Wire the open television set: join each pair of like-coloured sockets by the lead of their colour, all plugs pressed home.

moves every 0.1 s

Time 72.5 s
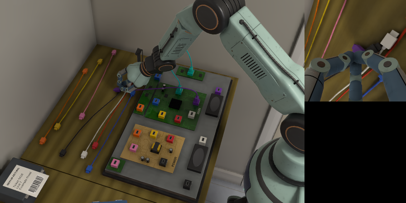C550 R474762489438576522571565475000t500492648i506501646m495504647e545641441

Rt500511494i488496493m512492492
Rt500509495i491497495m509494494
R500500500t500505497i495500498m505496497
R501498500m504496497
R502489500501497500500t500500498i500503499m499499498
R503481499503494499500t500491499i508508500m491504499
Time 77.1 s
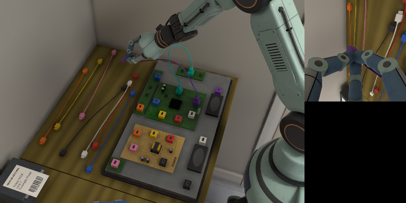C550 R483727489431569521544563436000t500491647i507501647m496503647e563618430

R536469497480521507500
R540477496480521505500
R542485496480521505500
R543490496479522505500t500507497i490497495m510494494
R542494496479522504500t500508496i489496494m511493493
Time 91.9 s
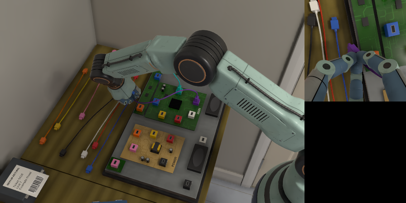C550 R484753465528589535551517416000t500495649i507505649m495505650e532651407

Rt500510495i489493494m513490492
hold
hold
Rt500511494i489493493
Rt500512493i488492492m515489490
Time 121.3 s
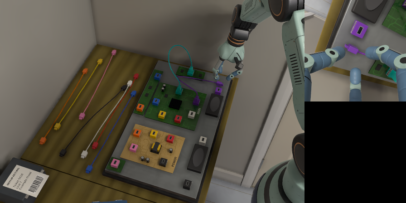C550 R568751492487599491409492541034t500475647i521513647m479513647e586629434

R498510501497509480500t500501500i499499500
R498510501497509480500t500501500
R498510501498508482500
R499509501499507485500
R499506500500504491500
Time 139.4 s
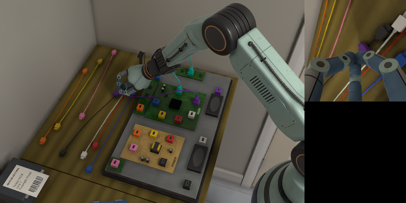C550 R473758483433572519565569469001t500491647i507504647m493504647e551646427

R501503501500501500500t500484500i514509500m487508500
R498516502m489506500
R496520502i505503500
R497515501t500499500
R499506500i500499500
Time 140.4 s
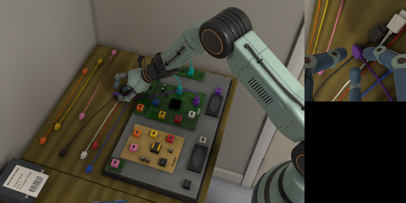C550 R473764483433572519565569468028t500478647i519511647m481511646e549651429

R500509500501501502500t500505500i495497500m504498500
R500509500t500505500i495497500m504498500
R500507500t500505500i495497500m504498500
R500505500t500505500i495497500m504497500
R500504500t500505500i495497500m504497500
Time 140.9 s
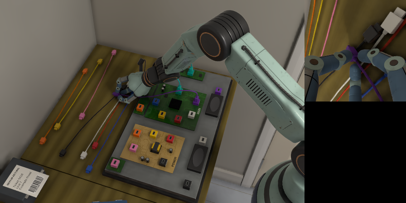C550 R473768483432570520563570468011t500487647i511506647m487508647e548654430

R500504500t500505500i495497500m504497500
Rt500505500i495498500m504498500
R500502499t500501500i494498500m505498500
R500502499t500499500i499501500m505498500
Ri499501499m506497499
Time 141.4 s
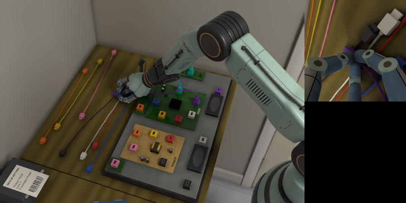C550 R473769483432570521563571468004t500489647i508502648m490505648e548654430

R499502500m507497499
Rt500502499i496501498m504499498
R499499500t500507497i490497496m509496495
R499496500i489497495m509496494
R500493500
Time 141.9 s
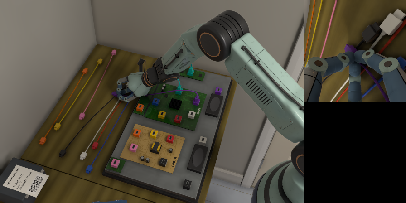C550 R473768483432570520563570468000t500492646i507502647m493503647e548654430

R500490500
R500487500
R500483500
R500487500
hold
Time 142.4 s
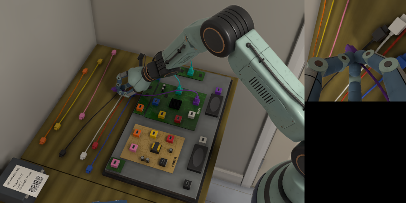C550 R473761483432570520563571468000t500492646i507502647m493503647e549649428

R500500500
hold
hold
R502486500496504501500
R504473500491509502500
R506466499487513503500
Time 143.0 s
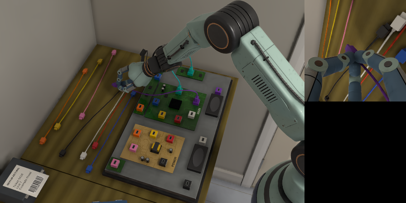C550 R474755483432571520560569460000t500492646i507502647m493503647e551644426

R508466499485516503500
R510466499484518503500
R513467499483519504500
R521469499481520505500
R530472499480521505500
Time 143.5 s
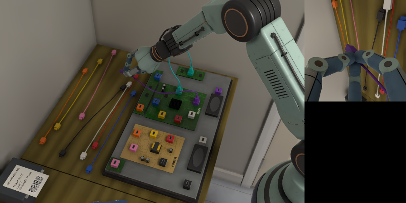C550 R483736483434572521531552420000t500492646i507502647m493503647e559630420

R536476499479522504500
R539480499479523505500
R541484498479523505500
R542486498479523505500
R542488498480523505500
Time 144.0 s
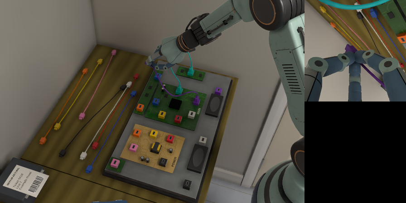C550 R505726483436573521488518402000t500492646i507502647m493503647e572618415

R542490499480523505500
R543491499480523504500
R544492498480523504500
R543493498480524505500
R543494499481524505500
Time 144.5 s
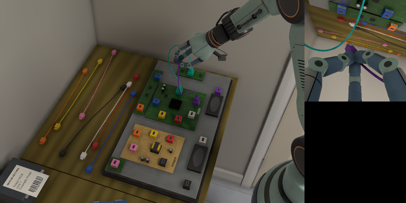C550 R529721482438575522447480418000t500492646i507502647m493503647e583611411

R544495499481524505500
R543497499481523505500
R543499499481523505500
R544502499481524505500
R542507498481524505500
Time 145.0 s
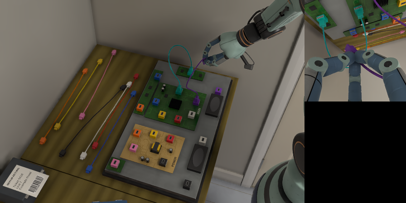C550 R553721482440577523422450461000t500492646i507502647m493503647e593608409

R538514499481524505500
R530525500482524505500
R522535500482524505500
R514539500482523505500
R509540500483522505500
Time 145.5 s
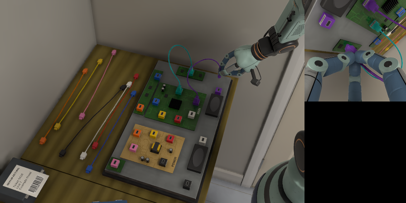C550 R566735482442578522422438512000t500492646i507502647m493503647e598613420

R506536500487518503500
R503529500492512502500
R501517499496506501500
R500506500499502500500
R500500500
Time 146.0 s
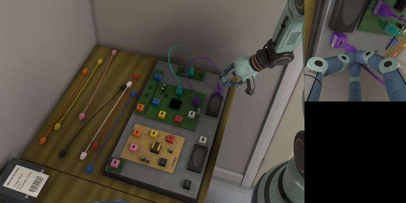C550 R568748482443579523429439535000t500492646i507502647m493503647e598620429

hold
hold
hold
R501504502500501500500
R501509503500503499500
R501509503
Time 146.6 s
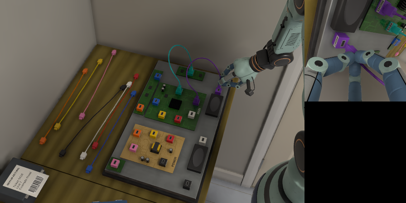C550 R568750482444579524430439537000t500492646i507502647m493503647e598621430

R500506501
R500503500
hold
hold
R500501500
R500503500499500500500
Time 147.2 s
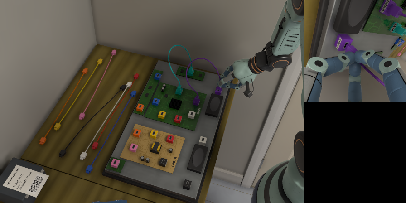C550 R568752482444579524430439537000t500492646i507502647m493503647e598623431

R501504500
R501504500
R501505499
R501507499
R502509500500500500500t500504498
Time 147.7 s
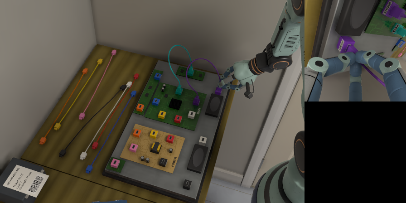C550 R569753482444579524430439537001t500493646i508504647m492505647e598624432

R502510500
R502511500
R502511500
R501510500i489491494
hold
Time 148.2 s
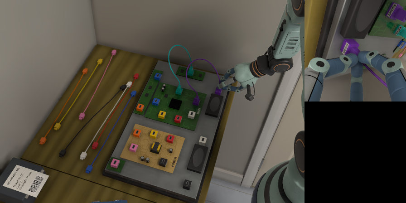C550 R570755482443579524430438537002t500496644i509508648m492508648e599625434

hold
hold
R499504501
R498501501
R498499501
R498497501
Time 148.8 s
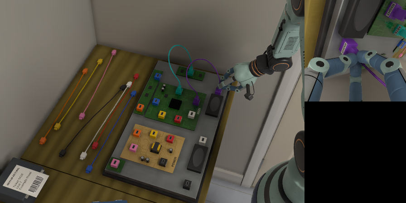C550 R569754482444579524430439537000t500495645i508505648m492505647e599625433

R498497501
R499497501
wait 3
R500499500
Rt500501499i492497495m506497496
Rt500494501i501502498m498502499
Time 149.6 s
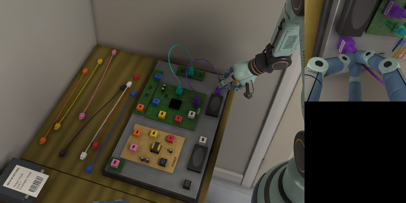C550 R569754482444580523430440537000t500493645i507502647m493503647e598624432

R500499500t500486501i510507499m490507500
Rt500485501i512509499m487508500
Rt500489501i513510501m488507501
Ri507505500
Ri503502500m497502500
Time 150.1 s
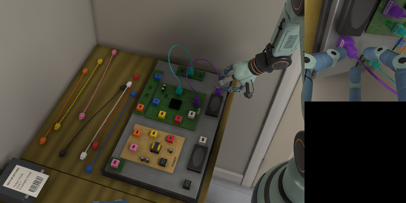C550 R568753482444579524430439537030t500477647i520512646m480511647e598624432

hold
hold
hold
R505492497501501500500
R513476492502503500500
R506466489506500497500
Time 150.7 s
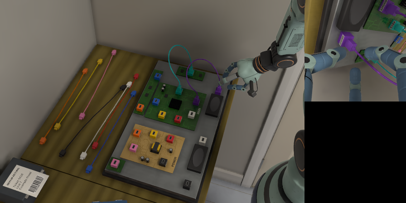C550 R571749481445579526431439538031t500477647i521512646m479512646e600620428

R485465488510493493500
R466471491513486488500
R458478494515481485500
R455483495516479484500
R453485496516479484500
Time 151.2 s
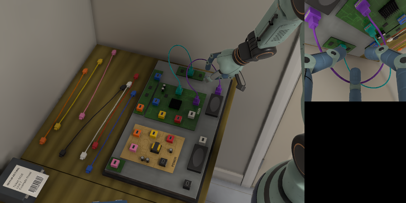C550 R552733476456583534411454497032t500477647i521512646m479512646e589608409

R451485497517480484500
R448486497517479484500
R446486496517479484500
R444486497517480484500
R443487496517481483500
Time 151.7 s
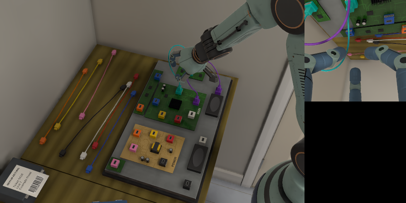C550 R526726474466583545411486457032t500477647i521512646m479512646e577607399

R441488497517482483500
R440490497516484484500
R440493497515485484500
R439496497514486483500
R439502496514488483500
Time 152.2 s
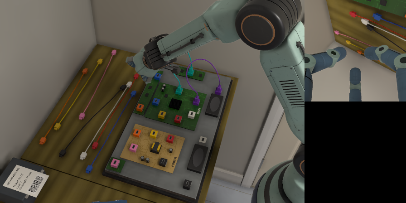C550 R490722472478576561433533434032t500477647i521512646m479512646e560614397

R441511496513490483500
R444522497512492482500
R452535498510494480500
R462546499509496478500
R471552499508498479500
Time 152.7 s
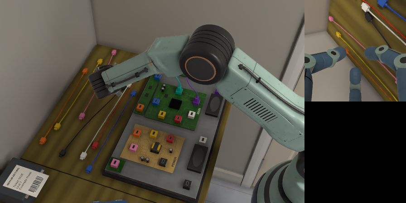C550 R466736470496570572457564436032t500477647i521512646m479512646e534640397

R478555499506499480500
R484550500505500483500
R487541501505501487500
R491526501503501493500
R496512500
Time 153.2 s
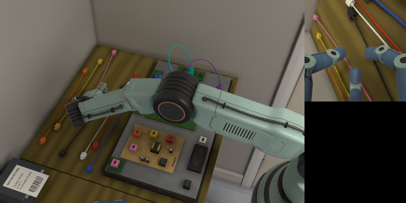C550 R458760469516562577477578442032t500477647i521512646m479512646e519675397

R499502500
hold
hold
B501498500
B504492500
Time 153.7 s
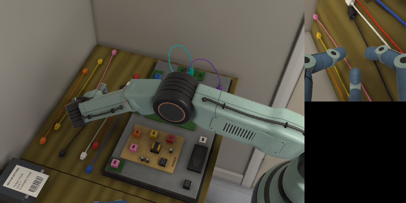C550 R458760470515562577477578442032t500477647i521512646m479512646e519676397

B509483500
B512476500
R500502503500500499500 B514472500
B514472500
B513475500
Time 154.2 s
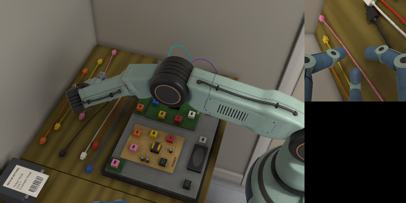C550 R456760485516561577477578442032t500477647i521512646m479512646e517676411

B509482500
B505490500
B502496500
B504494500
B508488500
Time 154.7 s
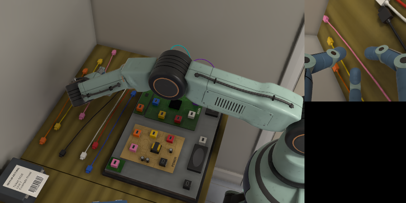C550 R455760490516561578477579443032t500477647i521512646m479512646e516676418

B512480500
B516473500
B519469500
B520468500
B521467499
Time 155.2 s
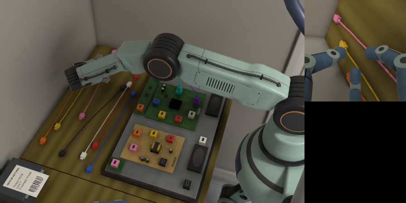C550 R452760507516561577477579442032t500477647i521512646m479512646e512676434

B520468499
B518470500
B516474500
R500499499 B513480500
B508487500
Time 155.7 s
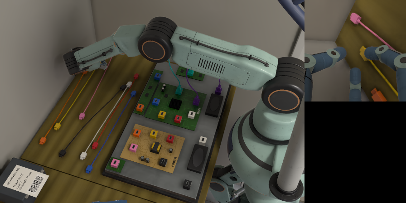C550 R447760526516562577477578442032t500477647i521512646m479512646e508676452

B504494500
hold
hold
hold
hold
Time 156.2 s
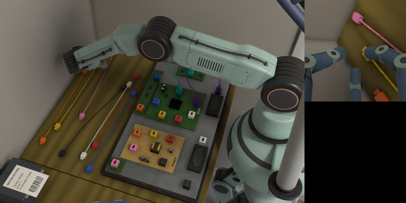C550 R447760526516561577477579442032t500477647i521512646m479512646e508676453

R499510501
R498518500
R499515500
hold
hold
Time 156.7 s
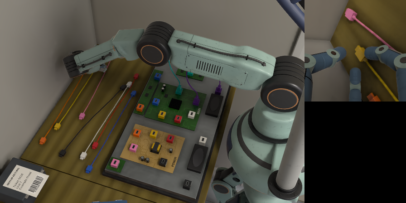C550 R447765526516561577477579442032t500477647i521512646m479512646e507681454

hold
R499504497500500501500t500506500i497498501m504498500
R499508496
R499509497t500506500i496498500m504498500
R499507499t500506500i495497500m504497500
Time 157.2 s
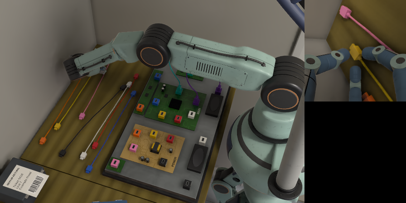C550 R447768525516561577477578442023t500482647i518509647m483510647e507683453

R500507500t500506500i495498500m504497500
R500507500t500506500i495500500m504497500
R500506500t500506500i495501501m505498500
R500505501t500506499i496502501m505499500
R500505501t500506499i496502501m505500500
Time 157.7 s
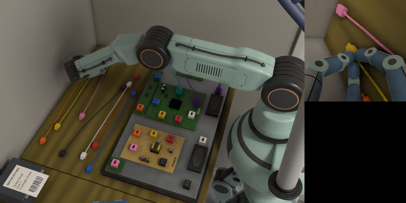C550 R447770525515561577477578443005t500491647i511501645m489504646e507685453

R500505501t500500499i496502501m505500500
R500505501i500505501m505500500
hold
Rm505500500
R501503502m505500500
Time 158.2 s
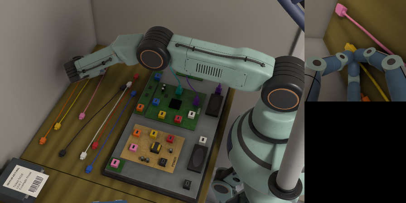C550 R446770525515561578477578443003t500489647i510500645m493501646e507685453

R501501501m505500500
R500497501m502501500
R500494501t500506497i494501498m508498496
R500490501t500507497i492499497m508496495
R500485500
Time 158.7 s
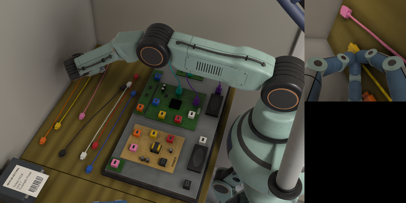C550 R447767525515561577477578442000t500491646i509503646m495503647e507683453

R501484500
R500489500
hold
hold
hold
B499500500
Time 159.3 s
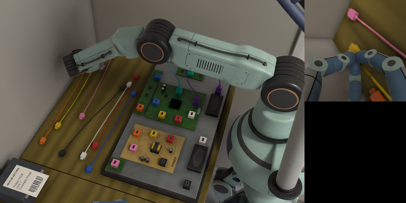C550 R447763525515561577477578442000t500492646i509503646m495503647e507679453

B490500500
B475501500
B461501501
B453500501
B454500501
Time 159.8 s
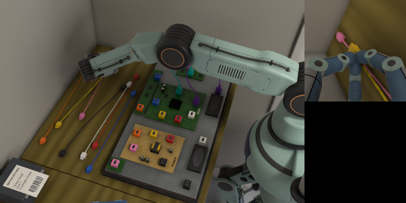C550 R463763518515561577477578442000t500492646i509503646m495503647e521679448

B463500500
B480500500
hold
hold
hold
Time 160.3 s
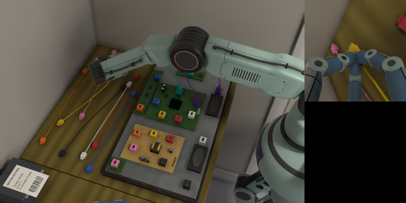C550 R470763516515561577477578442000t500492646i509503646m495503647e531678444

hold
hold
hold
hold
hold
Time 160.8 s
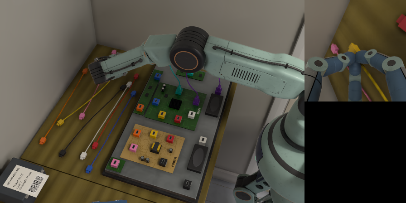C550 R470763516515561577477578442000t500492646i509503646m495503647e531679444

hold
R507492491494502504500
R513485482488505509500
R519482476483509514500
R522487473480512517500
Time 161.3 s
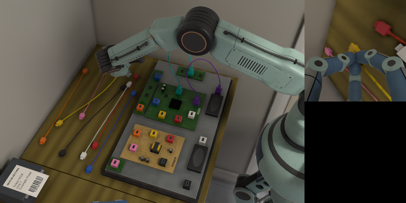C550 R474759509512574566464565433000t500492646i509503646m495503647e535662445

R522488472480515519500
R522489472481517520500
R522489472482518520500
R522490472483519519500
R522491471484520518500
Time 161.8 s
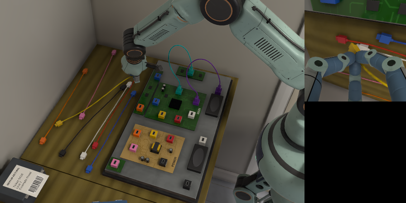C550 R486753494496593537427522435000t500492646i509503646m495503647e548637445

R522491471485522518500
R522491471486523518500
R522491471487524517500
R523491470487524516500
R523491469488524516500
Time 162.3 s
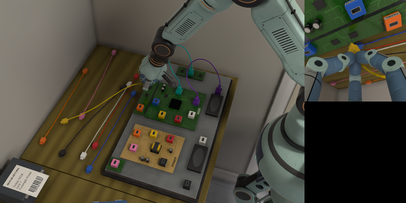C550 R498748475474595518405478476000t500492646i509503646m495503647e562621441

R524492468490525516500
R525492466491526515500
R525493464493525514500
R524495463494524513500
R520503470495519509500
